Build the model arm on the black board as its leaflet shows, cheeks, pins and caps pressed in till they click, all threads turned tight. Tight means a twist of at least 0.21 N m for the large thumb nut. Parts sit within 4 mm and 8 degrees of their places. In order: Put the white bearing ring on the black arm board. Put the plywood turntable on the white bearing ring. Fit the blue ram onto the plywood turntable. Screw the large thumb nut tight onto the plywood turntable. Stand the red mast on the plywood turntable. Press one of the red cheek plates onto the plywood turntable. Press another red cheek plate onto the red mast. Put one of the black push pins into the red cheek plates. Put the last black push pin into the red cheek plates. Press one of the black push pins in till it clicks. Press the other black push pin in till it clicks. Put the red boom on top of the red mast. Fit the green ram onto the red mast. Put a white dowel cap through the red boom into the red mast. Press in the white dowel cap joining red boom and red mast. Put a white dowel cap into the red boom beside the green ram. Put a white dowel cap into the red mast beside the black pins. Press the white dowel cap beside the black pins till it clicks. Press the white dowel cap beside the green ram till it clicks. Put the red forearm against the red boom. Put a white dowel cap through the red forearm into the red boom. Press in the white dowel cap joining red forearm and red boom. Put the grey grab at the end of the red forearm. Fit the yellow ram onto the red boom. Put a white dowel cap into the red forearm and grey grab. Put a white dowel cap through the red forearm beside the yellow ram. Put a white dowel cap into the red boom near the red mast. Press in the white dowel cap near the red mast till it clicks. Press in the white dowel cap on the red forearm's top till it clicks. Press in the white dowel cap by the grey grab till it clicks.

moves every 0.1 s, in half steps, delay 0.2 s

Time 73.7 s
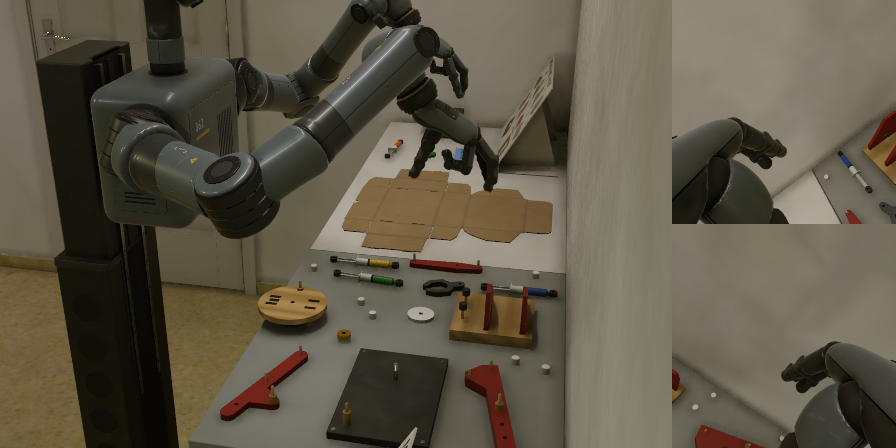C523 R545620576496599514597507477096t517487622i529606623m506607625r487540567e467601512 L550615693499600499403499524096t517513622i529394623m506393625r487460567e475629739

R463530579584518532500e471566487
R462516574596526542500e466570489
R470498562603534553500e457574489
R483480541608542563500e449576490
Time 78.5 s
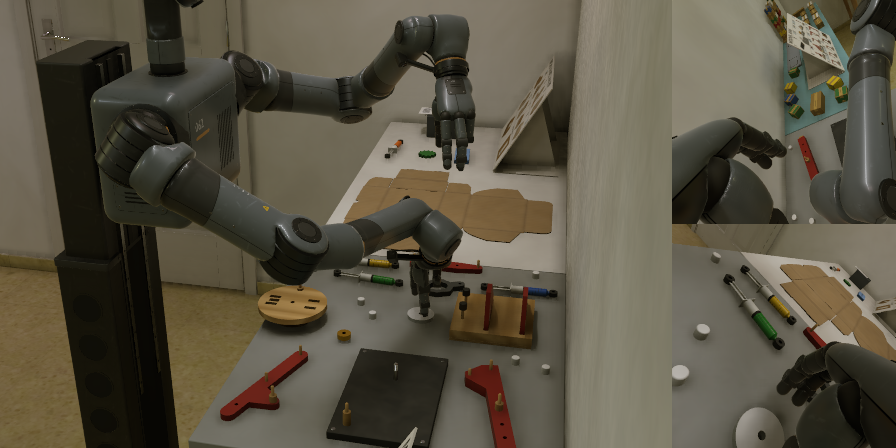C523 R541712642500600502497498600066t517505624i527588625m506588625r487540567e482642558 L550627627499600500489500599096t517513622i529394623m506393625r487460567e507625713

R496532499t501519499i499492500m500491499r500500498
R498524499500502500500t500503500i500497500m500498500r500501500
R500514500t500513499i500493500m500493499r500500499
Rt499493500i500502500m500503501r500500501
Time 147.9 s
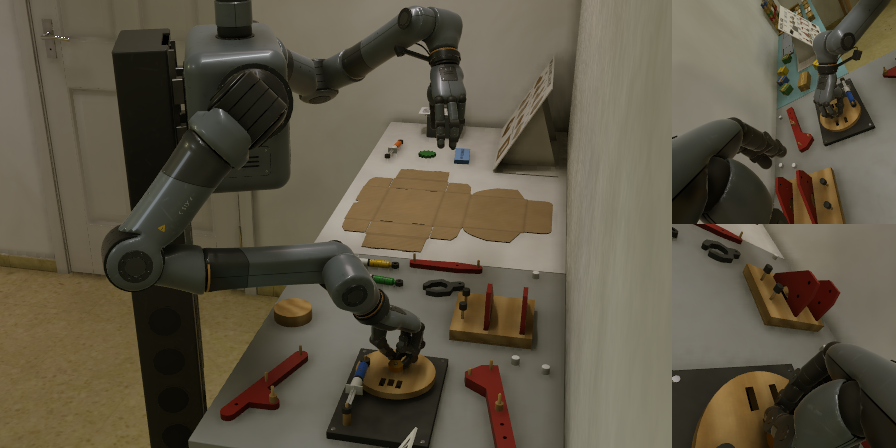C523 R524709580500600500587500549000t530549616i524556623m506560624r486543556e419643554 L553632671499600500489500599096t517513622i529394623m506393625r487460567e488622741

Rt494522486i498476489m500480489
Rt495522486i498475489m500479489
Rt495522485m500478488
Rt496519487i498478490m500480489r500499501
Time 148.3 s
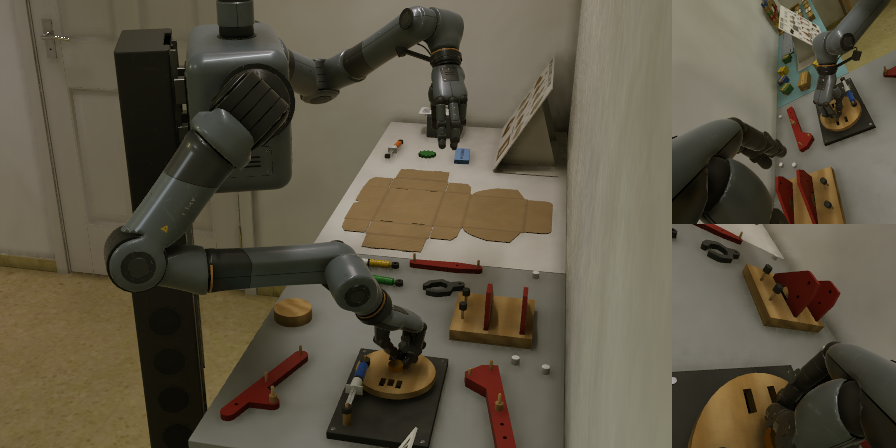C523 R525709581500600501587500549000t529551617i524557624m506557624r486543556e419643554 L553632671499600500489500599096t517513622i529394623m506393625r487460567e488622741

Rt494503497i499491496m500492495r500498504
Rt492480504i501508500m500507499r500498507
Rt492470505i501515501m500513500r500500507
Rt490465507i501514502m500514501r500500506
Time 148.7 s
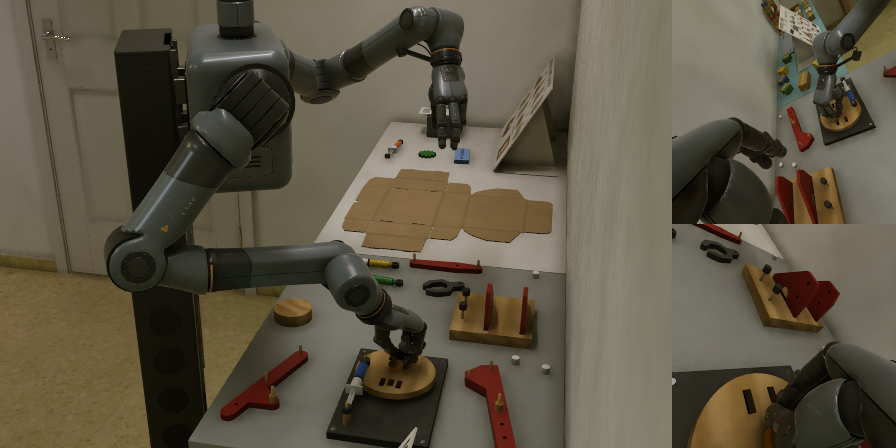C523 R525709581500600501587500549000t529551617i524557625m506556624r487542558e419643554 L553632671499600500489500599096t517513622i529394623m506393625r487460567e488622741

Rt488465507i501508501m500510501r500499504
Rt487465507m500503501
Rt487470504
R502508501t496493502i500499499 L502500499
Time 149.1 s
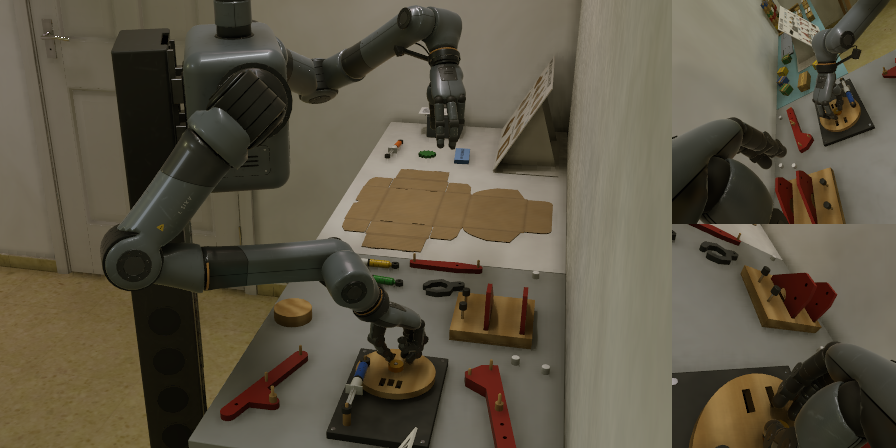C523 R524707580500600500588499548021t522535619i526572626m506571625r487541566e419642554 L552632671499600500489500599096t517513622i529394623m506393625r487460567e488622741

Rt502509500
Rt505514500i500499499
hold
Rt502505500m500499499 L500500500
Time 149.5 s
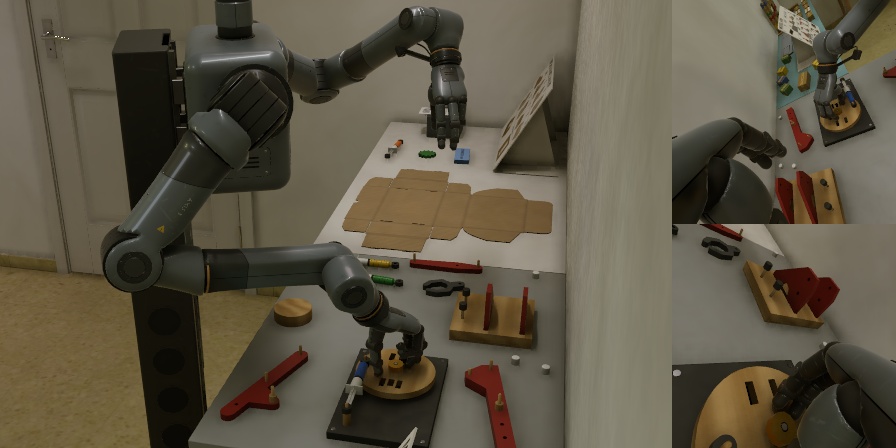C523 R523709579499600500587501548039t514516623i526571625m506571625r487540567e419643554 L552632671499600500489500599096t517513622i529394623m506393625r487460567e488622741

R502490499
R503470497500502500500
R507452496498500499500
R515440500495496503500 L501500498
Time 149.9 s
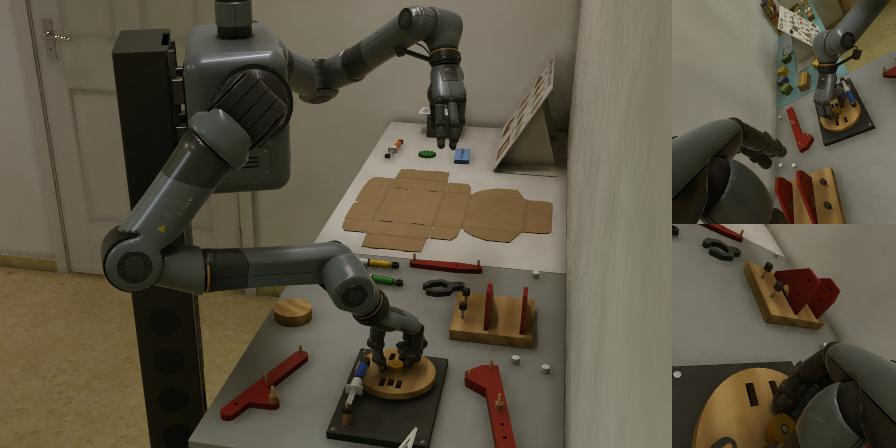C523 R524708579499600500587501549031t517523623i526570625m506570624r487540567e419643554 L552632671499600500489500599096t517513622i529394623m506393625r487460567e488622741

R539448504493488508500 L501500498
R579478503492478512500
R605492499493474515500e651562452 L502500499
R612482495498470512500e657546460
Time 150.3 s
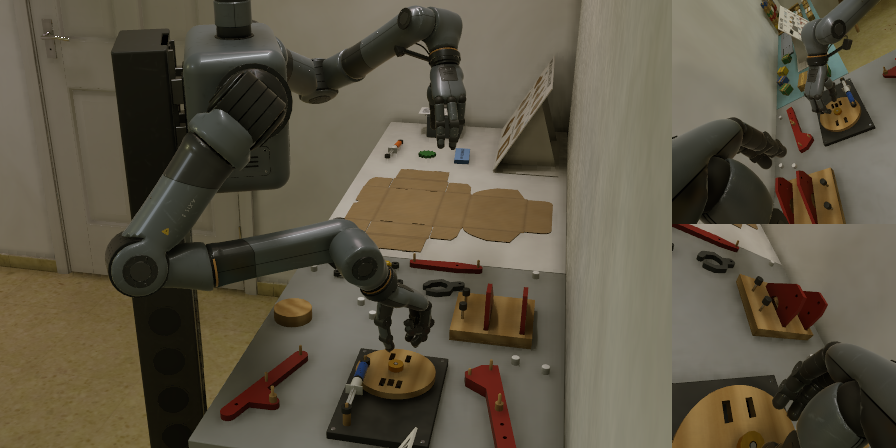C523 R530697580496600496584506554031t517523623i526570625m506570624r487540567e432649546 L552632671499600500489500599096t517513622i529394623m506393625r487460567e488622741

R606466495505468506500e640522466
R599456497509468497500e621506473
R586458499511472491500e593498483
R567470500509478486500e563498492
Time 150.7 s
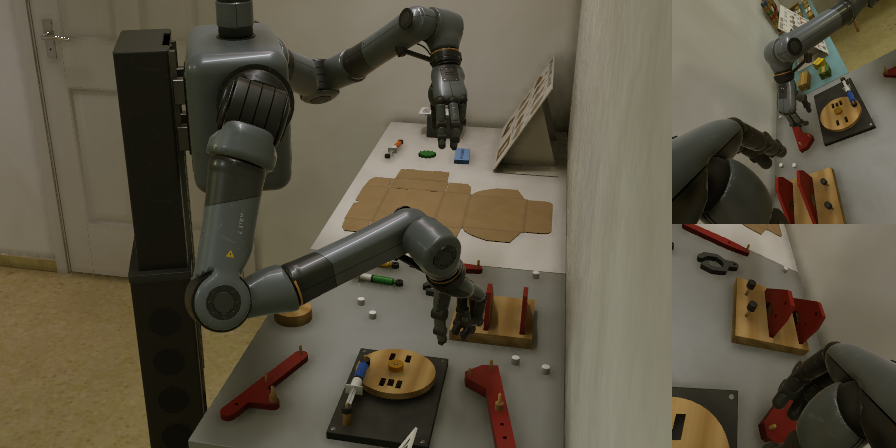C523 R554692579490599494568511572031t517523623i526570625m506570624r487540567e463655539 L553632671499600500489500599096t517513622i529394623m506393625r487460567e488622741

R547484502506486487500
R525494501504492493500
hold
R500498500501500498500
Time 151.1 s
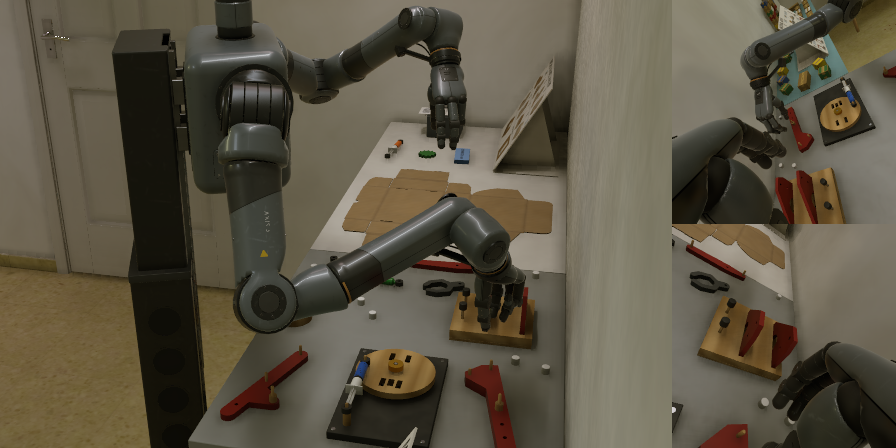C523 R568687579499600499557501582031t517523623i526570625m506570624r487540567e473655538 L553632671499600500489500599096t517513622i529394623m506393625r487460567e488622741

hold
hold
hold
B498500497
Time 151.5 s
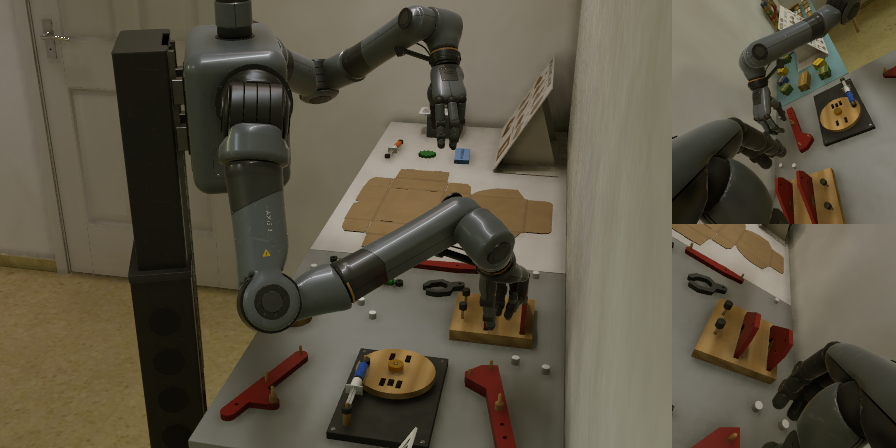C523 R568687579500600500557500582031t517523623i526570625m506570624r487540567e473655538 L552632671499600500489500599096t517513622i529394623m506393625r487460567e488622741

B493500486
B485500470
R495498496 L495498496 B477501453
R494498494 L494496494 B471502440
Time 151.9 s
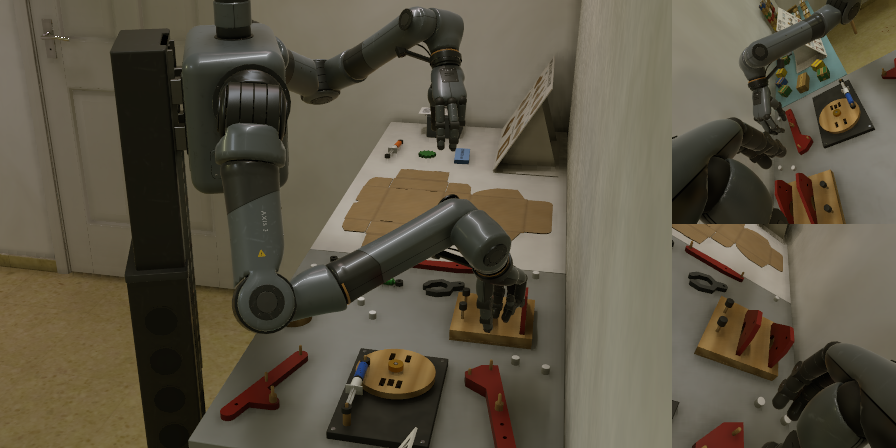C523 R563687574499600500560501580031t517523623i526570625m506570624r487540567e466655536 L552633667499600499493500600096t517513622i529394623m506393625r487460567e489622739

R494498494 L494496494 B467502433
L497498497500502500500 B465502432
B465502433
L501500504500500500500 B469502438
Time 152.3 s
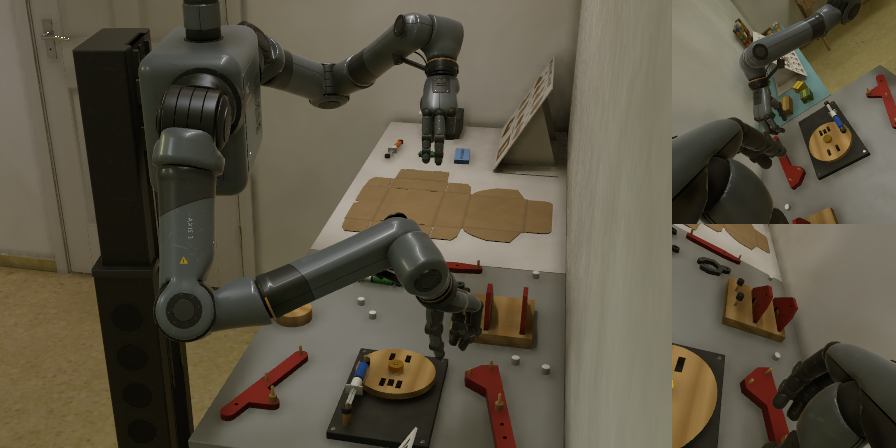C523 R536687550500600500574500567031t517523623i526570625m506570624r487540567e434655532 L542632643499600500513500599096t517513622i529394623m506393625r487460567e496622727

B474502448
B480501462
R504502501 L504502501 B488501480
R505500504
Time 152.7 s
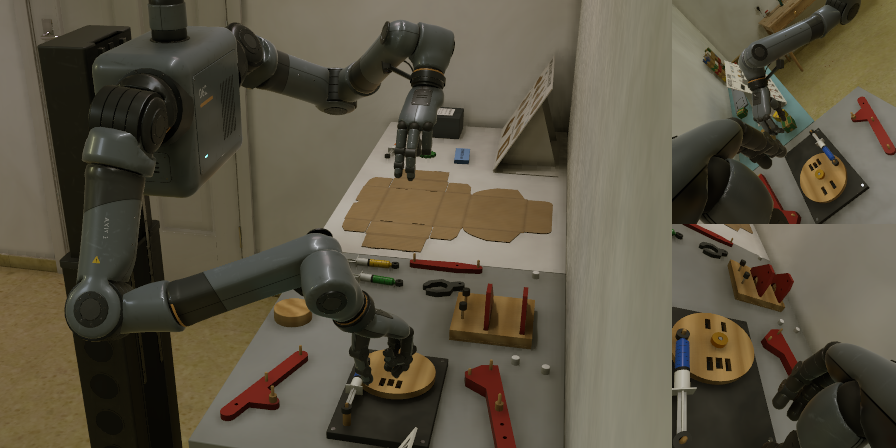C523 R510686535500600500584500554031t517523623i526570625m506570624r487540567e407655534 L532632626499600500529500596096t517513622i529394623m506393625r487460567e500622716

R507500504 L505504506
L505502504
hold
hold
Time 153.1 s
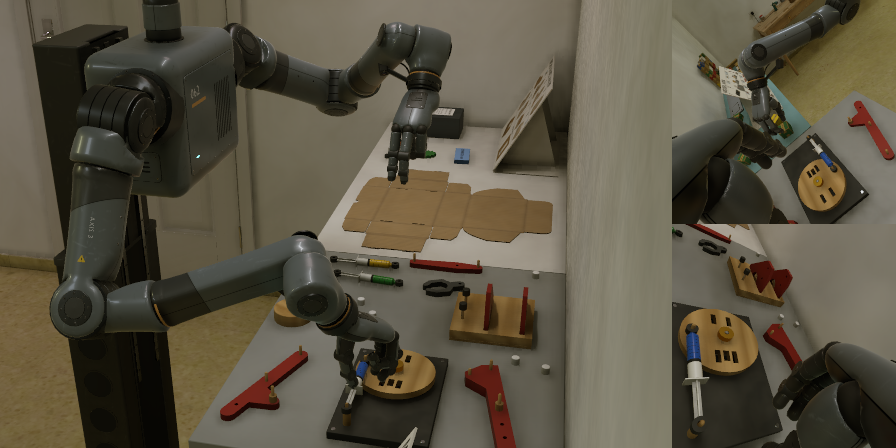C523 R510687535500600500585500553031t517523623i526570625m506570624r487540567e406655535 L532632626499600500530500595096t517513622i529394623m506393625r487460567e500622715

hold
L500500500
hold
hold
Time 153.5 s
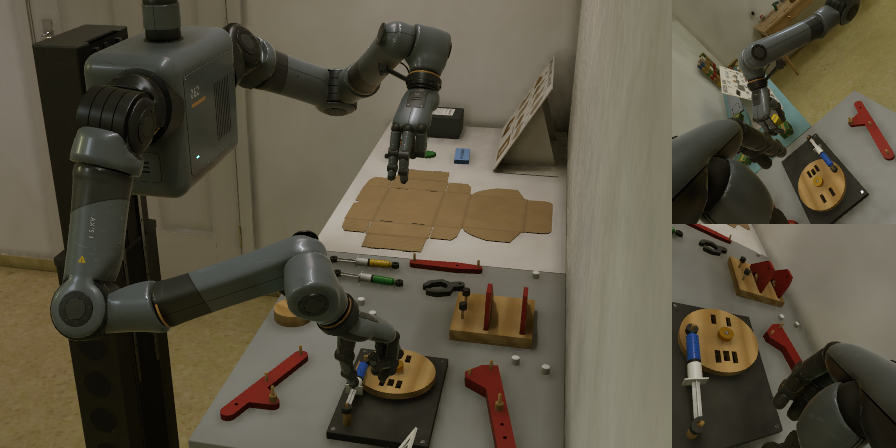C523 R509686535500600500585500553031t517523623i526570625m506570624r487540567e406655535 L531632626499600500530500595096t517513622i529394623m506393625r487460567e500622715

hold
R498502499 L498502499 B500500500
R500512500e500512500 L498512499e500512500
R500528500e500528500 L500528500e500528500
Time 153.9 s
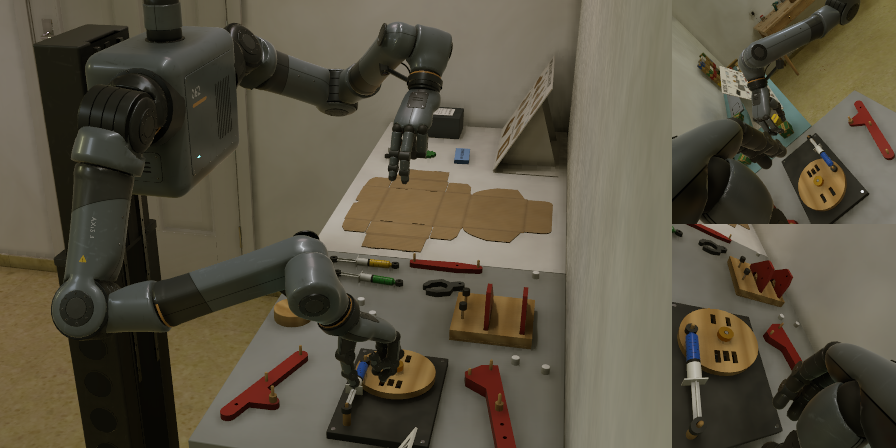C523 R509687535500600500585500553031t517523623i526570625m506570624r487540567e406655535 L531632626499600500530500595096t517513622i529394623m506393625r487460567e500622715

R500540500e500540500 L502542501e500540500
R500550500e499544502 L502550501e498546501
R500552500e499544502 L500550500e498546501
R500544500e500542500 L498544499e500542500
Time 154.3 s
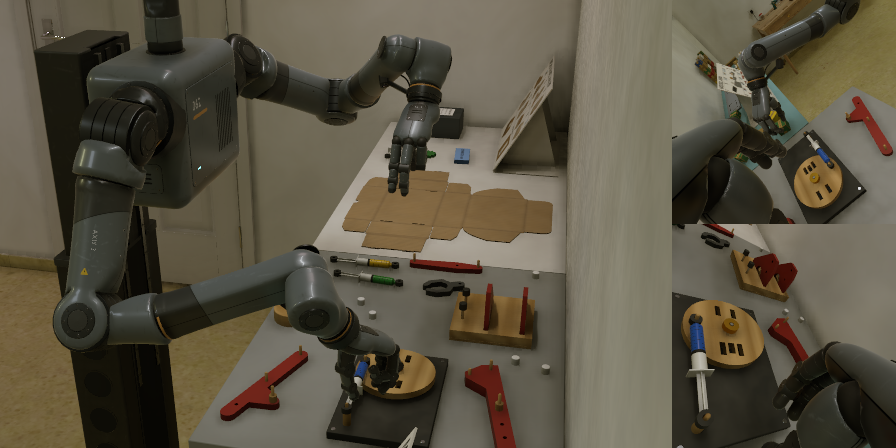C523 R509695535500600500585500553031t517523623i526570625m506570624r487540567e405662535 L531641626499600500530500595096t517513622i529394623m506393625r487460567e499630716

R500540500e500540500 L498540499e500540500
R500538500e500540500 L500538500e500540500
R500538500e500540500 L500538500e500540500
R500538500e500540500 L500538500e500540500
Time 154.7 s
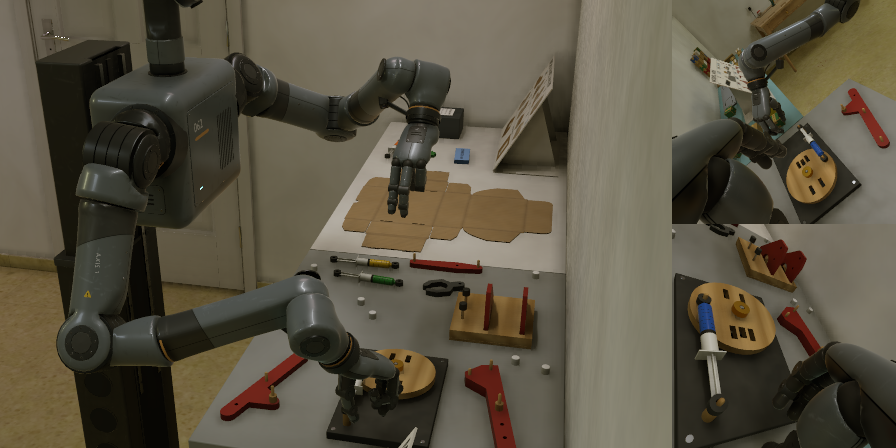C523 R509705535500600500585500553031t517523623i526570625m506570624r487540567e405672535 L531651626499600500530500595096t517513622i529394623m506393625r487460567e499639716

R500530500e501538498 L500530500e502536499
R500516500e501528496 L500516500e504524499
hold
hold
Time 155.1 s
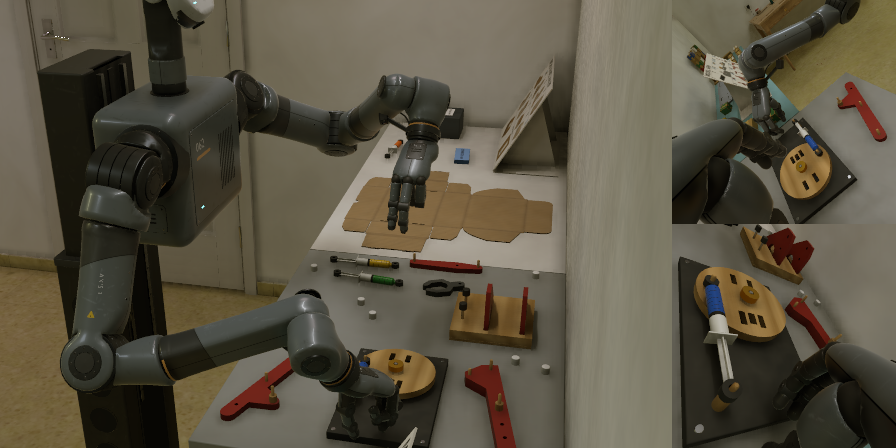C523 R509711535500600500585500553031t517523623i526570625m506570624r487540567e406680535 L531657626499600500530500595096t517513622i529394623m506393625r487460567e500647715

hold
hold
R500496500 L501504498500498500500t500499500m500501500
R505472497500496500500 L509512486500490500500t500494502i499506501m500506500
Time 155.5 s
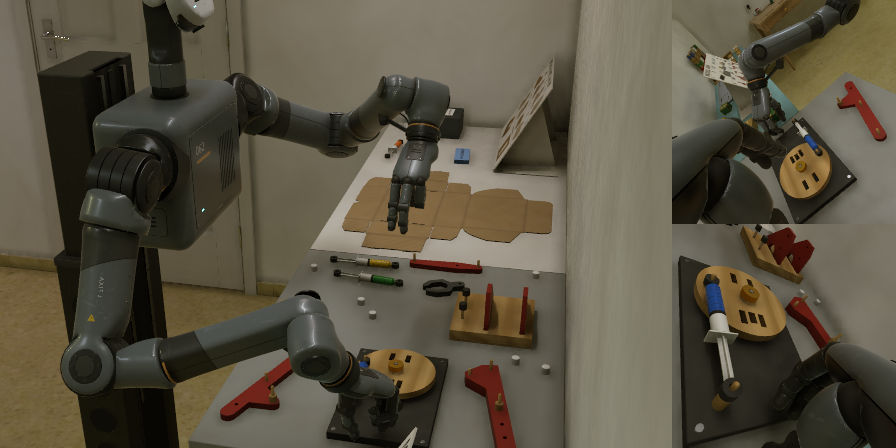C523 R509711535500600500585500553031t517523623i526570625m506570624r487540567e406680534 L531657626499600500530500595096t517513622i529394623m506393625r487460567e500646715

R512444495500490500500 L518522470502478501500t500489502i499511501m500512500
R517416491500486500500 L529534454504466501500t500486502i499511501m500512500
R521398488500484500500 L537542442504458501500t500489500i499512500m500512500
R522388488499482502500 L541544435504454501500t500491499i499512500m500512500
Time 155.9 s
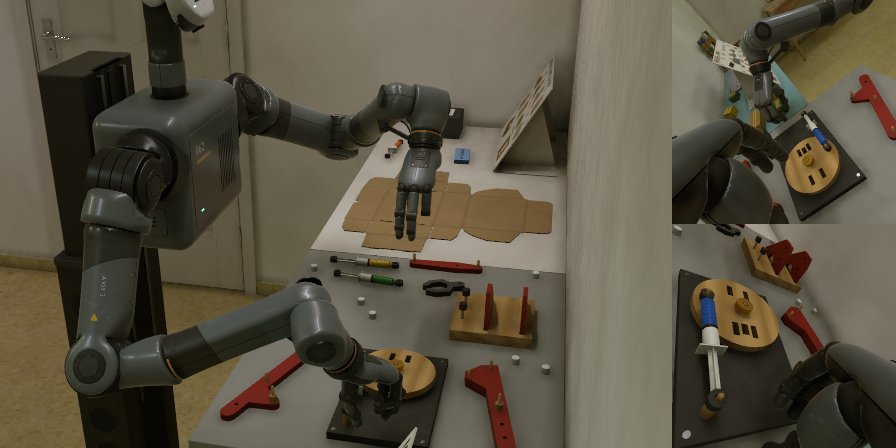C523 R512700534500600500581500559031t517523623i526570625m506570624r487540567e411677529 L535662620498600502514498599082t517502624i528405625m506404625r487460567e501648712

R524386489499480502500e574468462 L543546434504454501500t500491499i499511500m500512500
R524388489502480501500 L543546434502452499500t500488500i499511500m500512500
R527390487502478501500e569442452 L543546434501452496500t500488500i499510500m500511500
R527390485500478500500e559418437 L541546435499452496500t500494500i500502500m500502500
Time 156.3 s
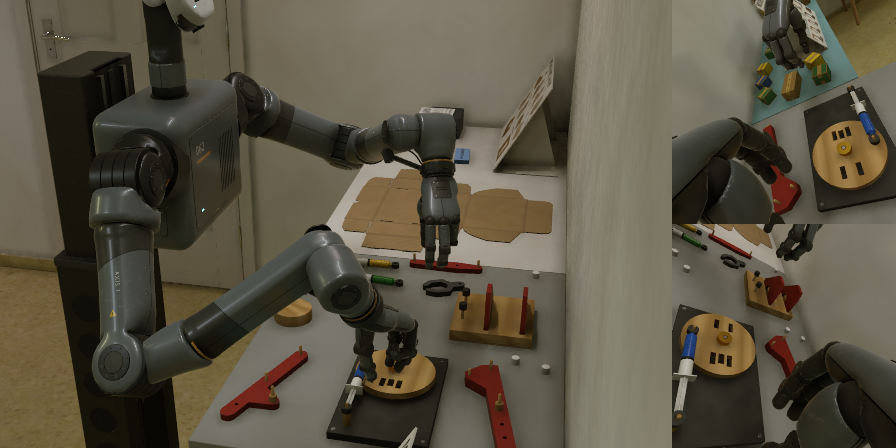C523 R516678532500600499573501569031t517523623i526570625m506570624r487540567e422672522 L543671607495600504484495599059t517492623i527417625m506416625r487460567e504650705

R526394485500478500500e552408439 L539546435499452496500t501481497i499509499m500509498r500499498
R521412488500482500500e538414453 L536544436500452494500t500499500i500502500m500502500r500499500
R517434493500488500500e528436471 L535544435500450494500t500495499i500505499m500505499
R509464497502492501500e518468489 L532544437498452493500t499506501i500498500m500498501r500500501
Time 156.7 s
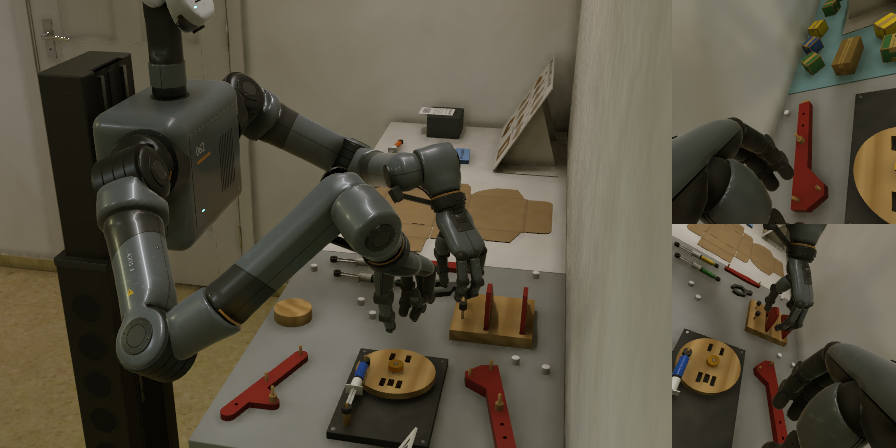C523 R523653528499600499559501581031t517523623i526570625m506570624r487540567e437651508 L553682591496600504446494584031t518475622i526427624m506427624r487459565e507655689

R503486497 L532544437497452495500
L532544437497452495500
R500500500 L528546437497452495500
L525548441497452495500
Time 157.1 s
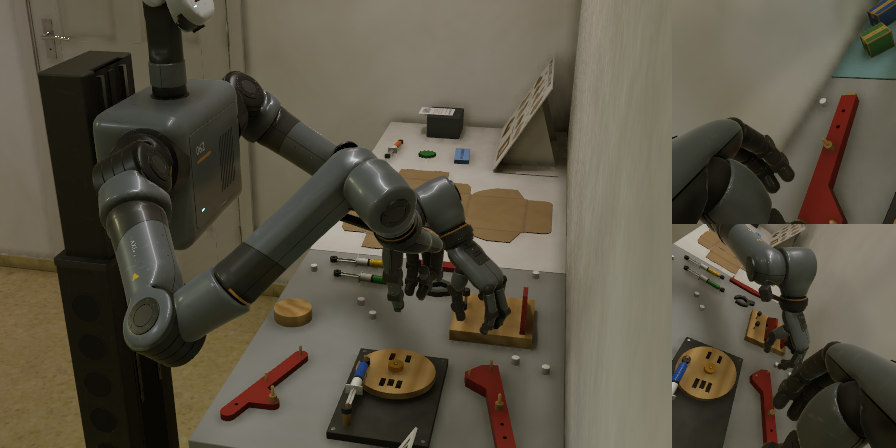C523 R524648528499600500556501583031t517523623i526570625m506570624r487540567e440647507 L560692577497600502419496559038t517481623i526426624m506426625r487459566e506658672

L523550444497450495500
L519554451497452497500
L514556460499456498500
L510548474499464498500
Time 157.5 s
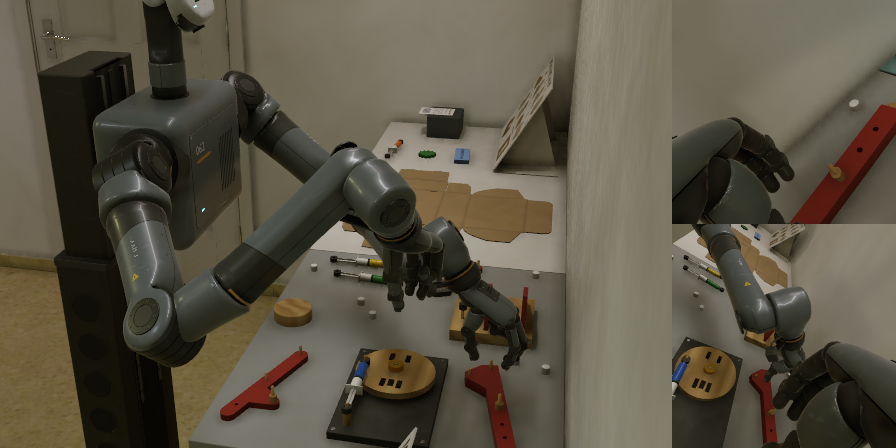C523 R524648528499600500556501583031t517523623i526570625m506570624r487540567e440647507 L565701566498600501405498530039t517481623i526425624m506425625r487459566e503658657

L505534485499474498500e487484454
L502520492501486498500e499484477
L503508497500494500500e503488490
L502502501
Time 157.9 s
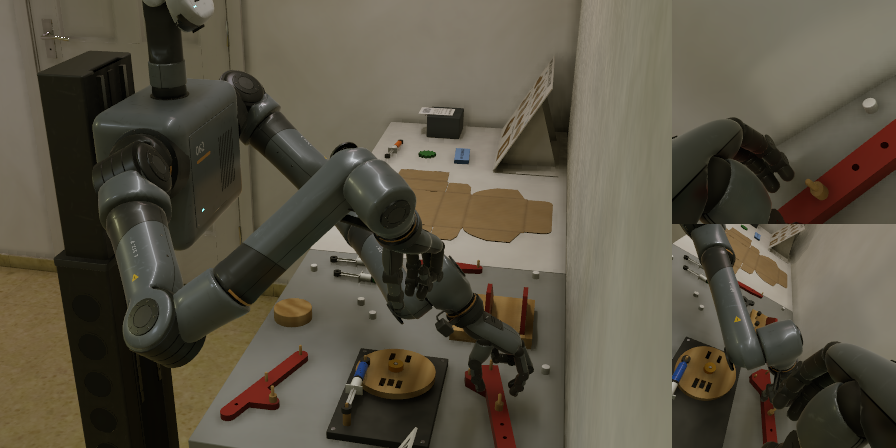C523 R524648528499600500556501583031t517523623i526570625m506570624r487540567e440647507 L567711560499600500400499506039t517481623i526425624m506425625r487459566e499654642

hold
hold
hold
L499518502501500498500t500497500i500501500m500501500e502498501
L501534502t501490499i500504500m500505499r500500499e502496501
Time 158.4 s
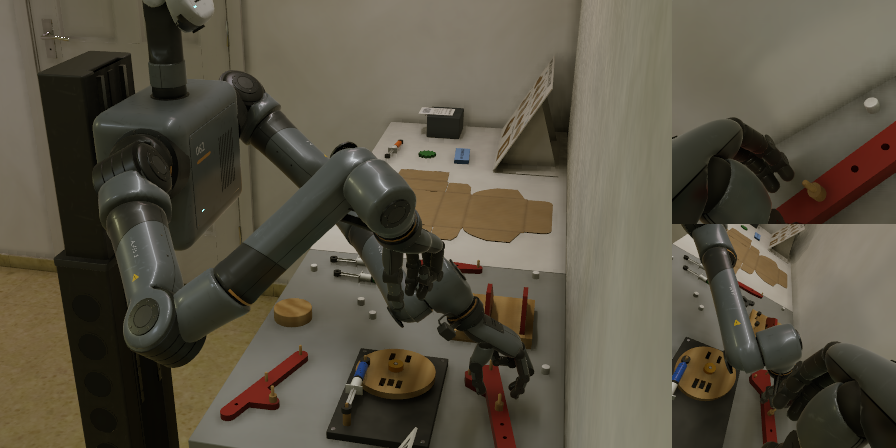C523 R524648528499600500556501583031t517523623i526570625m506570624r487540567e440647507 L567711560499600500400499505039t517481623i526425624m506425625r487459566e499653641

L501532502t500497500i500501500m500501500r500501500e501496498
L500524500498500499500t501490498i500505499m500505498r500500499e499498496
L500514500t500504500i500499500m500499500r500500501e499500498
Lt500504501i500499501
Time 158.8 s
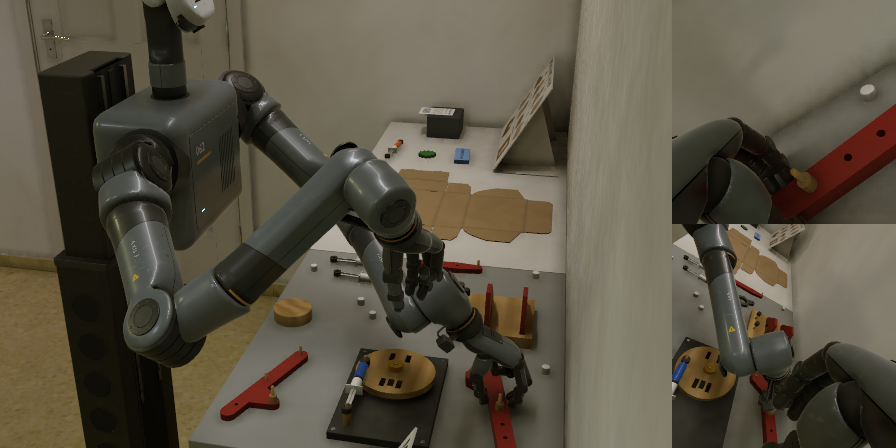C523 R524648528499600500556501583031t517523623i526570625m506570624r487540567e440647507 L567718561500600500400500505030t517475623i526428624m506428624r487460566e499653641

Lt499506501i500498501m500498501
hold
Lt500497500i500504500m500502501
L500500500t500494500i499506500m500505500
L500502500i499506500m500505500e504494499
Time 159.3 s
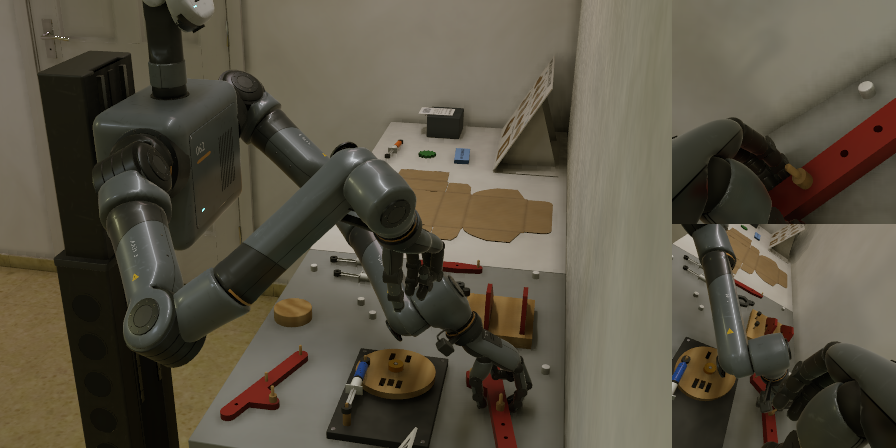C523 R524648528499600500556501583031t517523623i526570625m506570624r487540567e440647507 L567719561500600500400500505036t517479624i526427625m506427624r487459567e499653641

L500500500t500495500i500501500m500506500e508492500
L500498500t501494499i500505499m500503499e508492502
Lt502480494i499511497m500509497r500500497e504496499
Lt504467487i499518494m500515493
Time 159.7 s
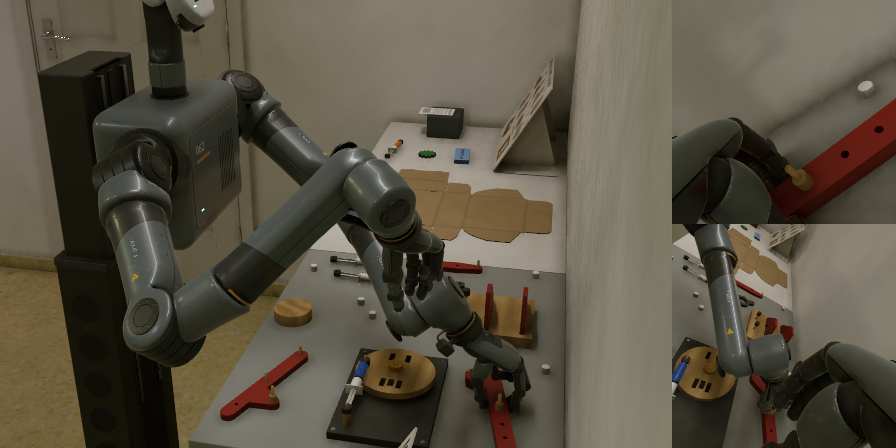C523 R524648528499600500556501583031t517523623i526570625m506570624r487540567e440647507 L567719561500600500400500505027t517475624i525431625m506432625r487459567e501651641

Lt504464484i498520493m500517492r500500497
Lt504464485i498521493m500518492r500500497
Lr500500497
Lr500500497
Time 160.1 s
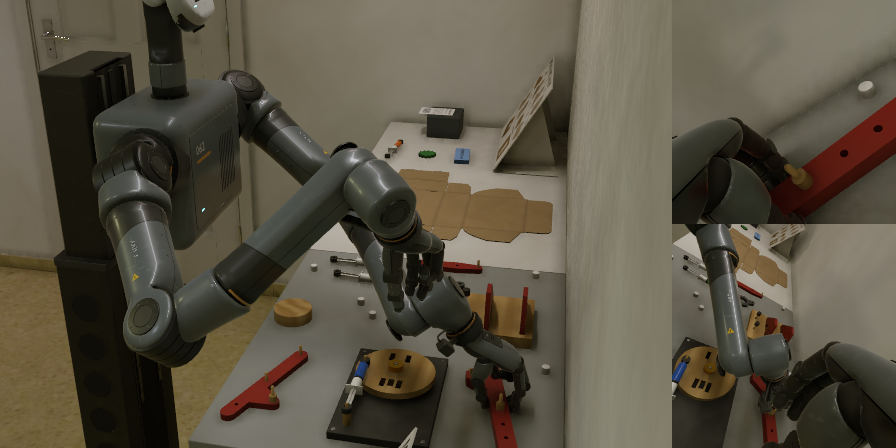C523 R524648528499600500556501583031t517523623i526570625m506570624r487540567e440647507 L567719560500600500400500505024t516473623i525433625m506432624r487459564e501651641

Lr500500497
hold
L499494502t506464485r500499497
L499476502
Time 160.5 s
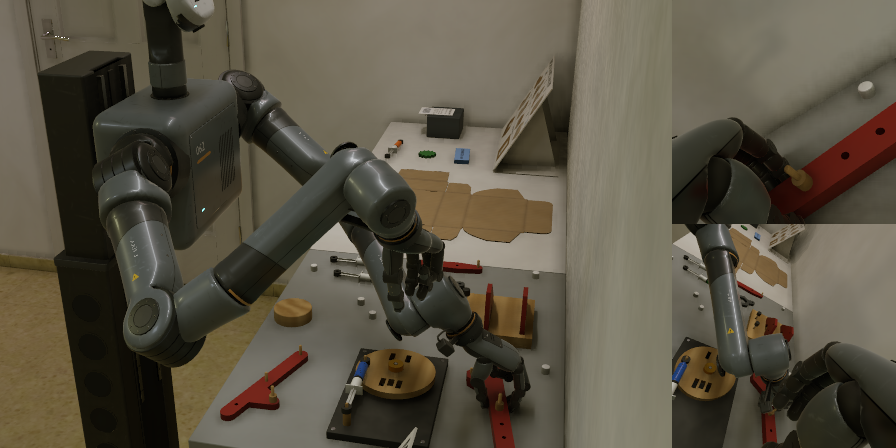C523 R524648528499600500556501583031t517523623i526570625m506570624r487540567e440647507 L567719560500600500400500505024t516473623i525433625m506432624r487459560e501651641

L500456500501502498500
L494438500498518485500r500499499
L483430501496536472500
L473438506500544465500
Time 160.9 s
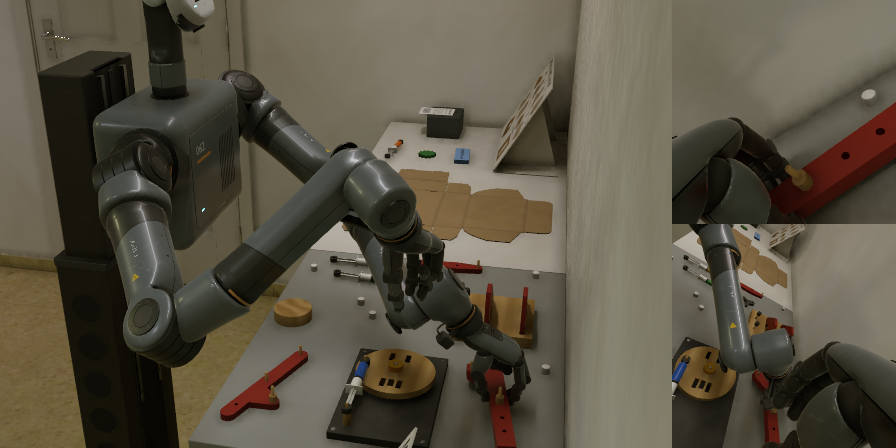C523 R524648528499600500556501583031t517523623i526570625m506570624r487540567e440647507 L567712560502600499400502508024t516473623i525433625m506432624r487458557e504651647

L464446508504548461500e528496580
L458452508506550460500e525490575
L453456509509548459500e519486569
L449458509511546457500e517482562
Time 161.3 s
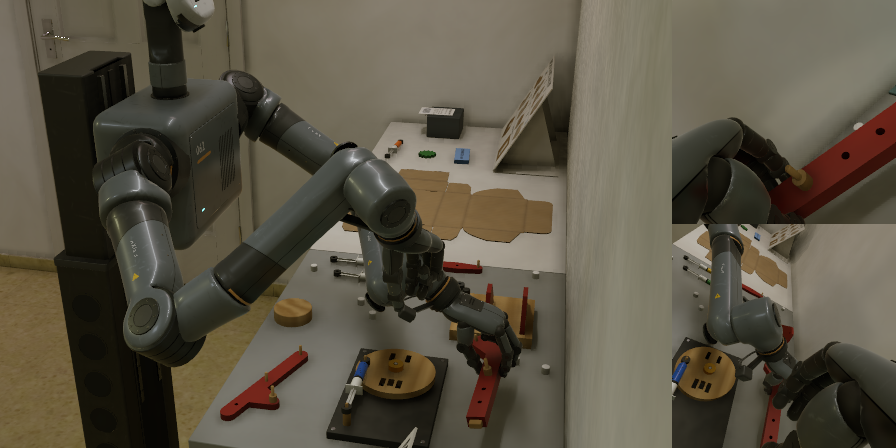C523 R524648528499600500556501583031t517523623i526570625m506570624r487540567e440647507 L562700561525597495410525536024t516473623i525433625m506432624r486458557e509652661

L446458513514544456500
L443456514516542455500
L443454514517540453500
L441452513519538451500
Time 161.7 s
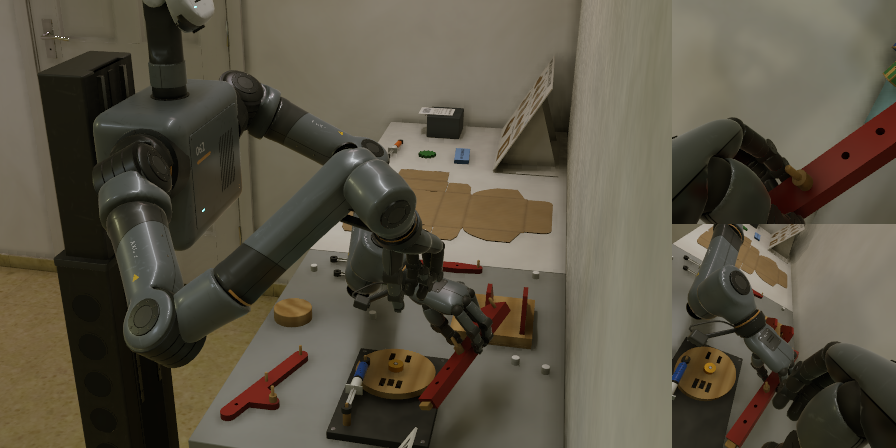C523 R524648528499600500556501583031t517523623i526570625m506570624r487540567e440647507 L552690563553584489441546566024t516473623i525433625m506432624r486458557e513648675

L441452515522534450500e514460523
L439452515524530449500e516456517
L440454513525526447500e514458509
L440456511527522446500e513460500
